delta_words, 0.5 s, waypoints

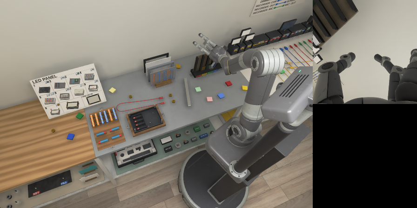R 363 992 1108, -24 26 93, -82 -57 -5, 55, tips 0 -40 176, 30 124 157, 0 38 178, -30 125 157. Base. Camera 1334, 0 84 54, 100 0 0

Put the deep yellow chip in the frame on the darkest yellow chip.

R left 62 up 1 away 28 tipnear 17 cw 9 tipleft 11 open 1t500500500i500500500m500500500r500500500 B500500500
